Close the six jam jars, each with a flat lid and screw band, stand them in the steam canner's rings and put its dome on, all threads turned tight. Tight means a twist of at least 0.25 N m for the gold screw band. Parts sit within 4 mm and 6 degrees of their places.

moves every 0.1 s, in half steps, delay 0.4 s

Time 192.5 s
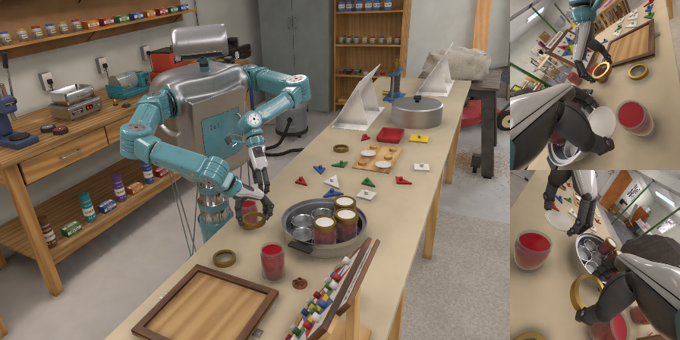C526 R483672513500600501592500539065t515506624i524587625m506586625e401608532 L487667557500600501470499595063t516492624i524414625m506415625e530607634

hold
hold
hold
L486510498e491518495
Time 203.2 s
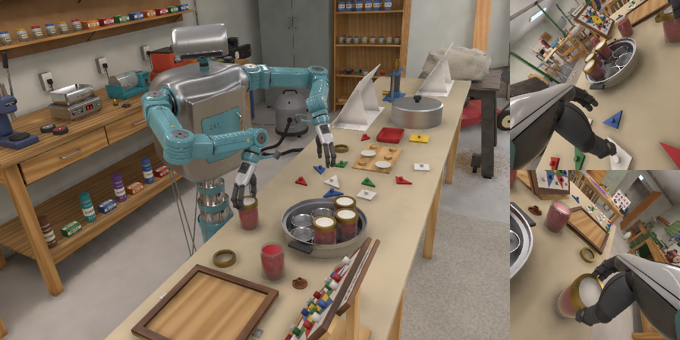C526 R477679553500600500444500417065t515506624i524586625m506586625e429619540 L552672611500600500472500596076t515499624i524408626m506407625e557615706

R520470517502410501500e466456487 L461480437479506586500
R521476519502404501500e458466487 L457482436480506588500
R521476519501402498500e448470485 L455484437483508587500
R521476521501402498500e440474485 L456488442484508583500
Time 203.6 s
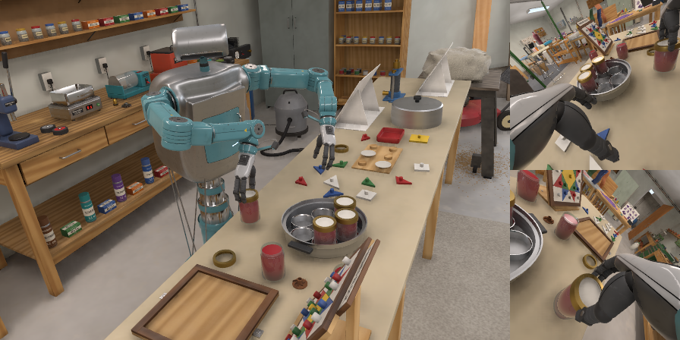C526 R478671554500600500463500407065t515506624i524586625m506586626e430605539 L546669603464593492477499597092t515507624i524400626m506400625e557617703

R521478519503404499500e435480486 L459490445486506575500e449586423
R523476520503404499500e433484487 L467492458490504558500e449572437
R522478522503402499500e436488490 L475496473494504540500e458552455
R523474520501402498500e443486494 L488496486497502522500
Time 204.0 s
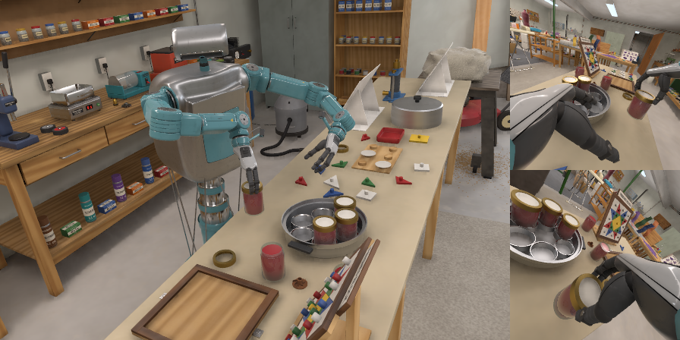C526 R482665558499600500529500404065t515506624i524586625m506586626e422597536 L536664590416553486483499598092t515507624i524400626m506400625e554631689

R523476520501404498500e457486497
R522478517503410499500e479480502
R520480517503416499500e495480503
R520478515503420497500
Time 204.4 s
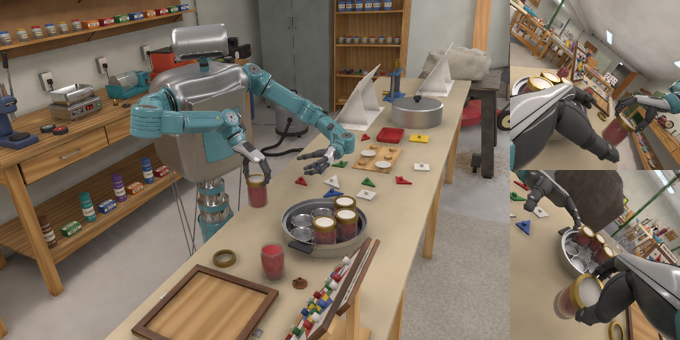C526 R487662563499600500584501446065t515506624i524586625m506586626e409593534 L528660581402512487487500599092t515507624i524400626m506400625e544646676

R522478516503422499500e521518498
R522480517503422499500e531550495
R519480519503416499500
R519478519501408498500
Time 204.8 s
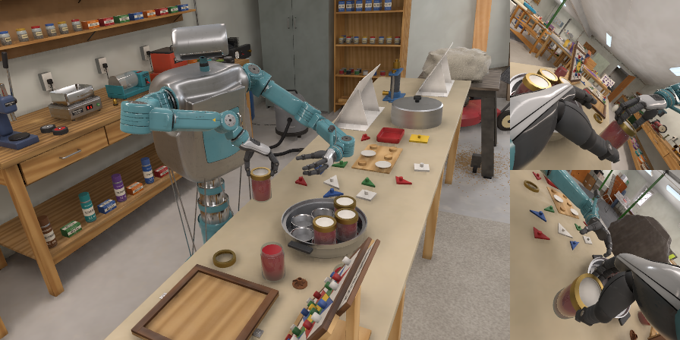C526 R491657567499600499599502516065t515506624i524587625m506586626e404590534 L528660580401508487487500599092t515507624i524400626m506400625e543647674

R522478522501402498500
R524478522500402500500
R522478522500406500500e602508537
R519480521500414500500e593498542
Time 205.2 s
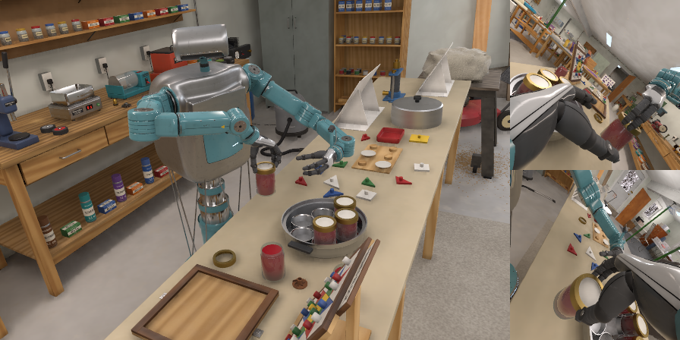C526 R495654570499600500579501562065t515506624i524587625m506586626e410597534 L528660580401508487487500599092t515507624i524400626m506400625e544647675

R513482517500432500500e571494540
R509488511500452500500e551494531
R505494504500476500500
hold
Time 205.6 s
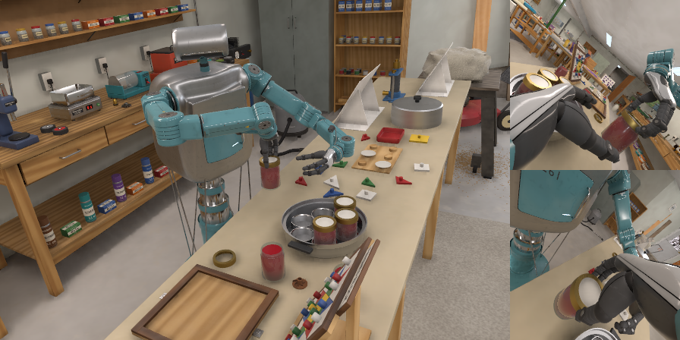C526 R500649575499600500513500599065t515506624i524587625m506586626e433602541 L528660580401508487487500599092t515507624i524400626m506400625e543647675

R500496500498500499500
hold
hold
hold
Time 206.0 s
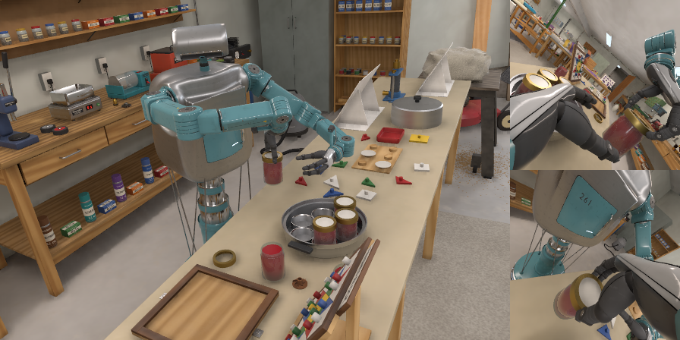C526 R502648577499600501484499599065t515506624i524587625m506586626e440602545 L528660580401508487487500599092t515507624i524400626m506400625e543647674

L482502498
L461506496e486524510
L444508492
L436510490
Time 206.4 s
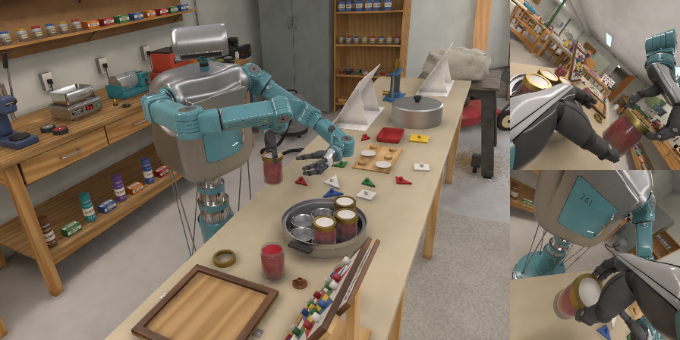C526 R502648577500600500484500599065t515506624i524587625m506586626e440601545 L528660580401508487487500599092t515507624i524400626m506400625e543646674

L440508491
L447506494t500497500i500502500m500503500
L453504496498500499500t500495500i500505500m500506500
L456504494
